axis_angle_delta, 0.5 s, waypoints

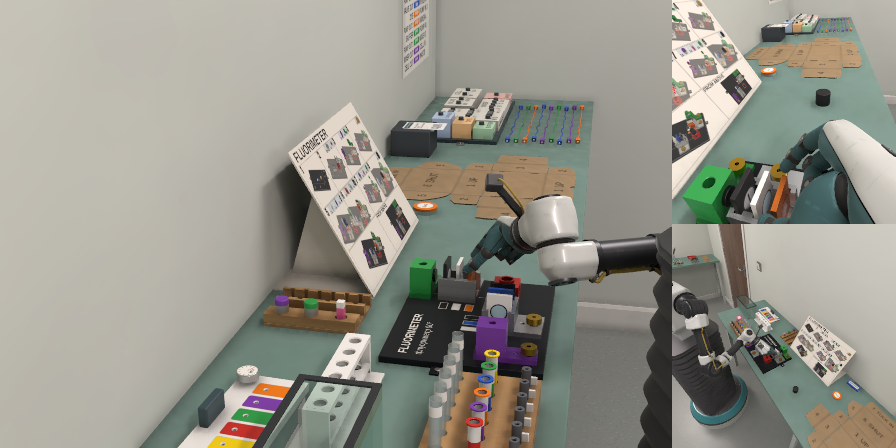R 307 -467 71, 58 -33 -74, -40 -91 9, 30, tips 16 16 124, 16 76 125, 6 45 63, -10 43 56, -22 41 51. Base. Camera 633 985 670, -6 -94 -34, -100 7 -3

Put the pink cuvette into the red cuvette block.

position: 8.2 2.3 3.1; rotation: 0.50 0.87 0.02 14.3; gripper: 3.0; thumb: -0.1 -0.1 0.0; index: -0.1 0.2 0.0; middle: 0.0 -0.2 1.0; ring: 0.0 -0.3 0.8; little: 0.0 -0.2 0.6
base: 0.0 0.0 0.0
